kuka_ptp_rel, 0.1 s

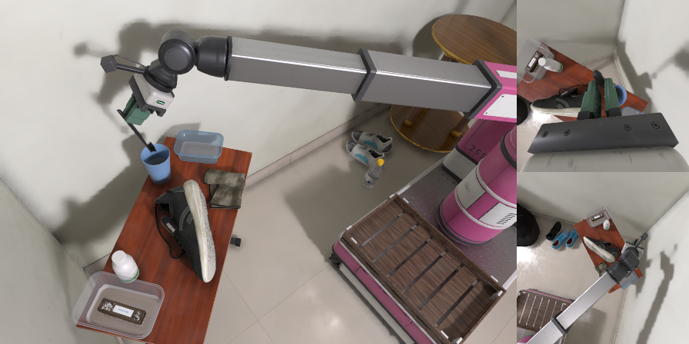R joints 32 97 287 275 13 -60 153, 977 -614 917, 62 -15 -77, -17 -98 6, 10. Camera 1124 -20 1472, -41 -45 -80, -80 60 7

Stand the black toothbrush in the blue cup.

PTP_REL {A1 0.32, A2 -0.31, A3 1.0, A4 1.0, A5 0.29, A6 0.19, A7 0.08}
GRIP(0.0)
